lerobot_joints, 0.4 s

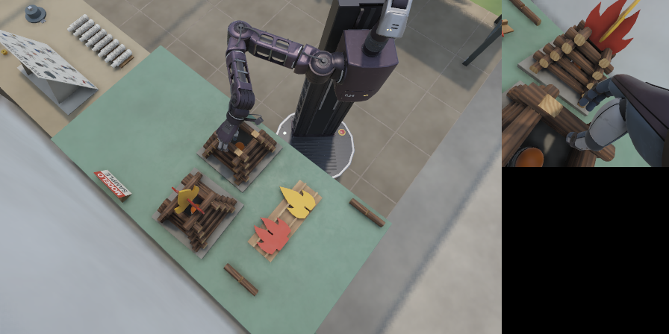R joints 78 117 -75 125 67 -68 56, 301 -495 182, 1 0 -100, 75 -66 1, 41, tips 13 13 104, 20 66 106, 5 66 105, -9 34 55, -18 34 48. Torso joints 611. Base. Camera 742 -425 1225, -31 1 -95, 2 100 0
{"j1.pos": 78.1, "j2.pos": 117.2, "j3.pos": -74.7, "j4.pos": 125.2, "j5.pos": 66.8, "j6.pos": -67.5, "j7.pos": 56.3, "grip.pos": 50, "thumb_x.pos": 12.7, "thumb_y.pos": 12.7, "thumb_z.pos": 104.4, "index_x.pos": 19.5, "index_y.pos": 65.8, "index_z.pos": 105.6, "middle_x.pos": 5.5, "middle_y.pos": 66.0, "middle_z.pos": 104.9, "ring_x.pos": -8.6, "ring_y.pos": 34.0, "ring_z.pos": 54.8, "little_x.pos": -18.4, "little_y.pos": 33.6, "little_z.pos": 48.1, "t1.pos": 611.0, "forward.pos": 0.0, "left.pos": 0.0, "turn_left.pos": 0.0}

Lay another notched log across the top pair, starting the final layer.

{"j1.pos": 85.6, "j2.pos": 117.1, "j3.pos": -75.1, "j4.pos": 128.3, "j5.pos": 74.3, "j6.pos": -57.7, "j7.pos": 57.2, "grip.pos": 50, "thumb_x.pos": 12.9, "thumb_y.pos": 12.2, "thumb_z.pos": 104.4, "index_x.pos": 19.6, "index_y.pos": 65.8, "index_z.pos": 105.7, "middle_x.pos": 5.5, "middle_y.pos": 65.9, "middle_z.pos": 104.8, "ring_x.pos": -8.7, "ring_y.pos": 34.2, "ring_z.pos": 54.8, "little_x.pos": -18.4, "little_y.pos": 33.7, "little_z.pos": 49.0, "t1.pos": 610.9, "forward.pos": 0.0, "left.pos": 0.1, "turn_left.pos": 0.0}
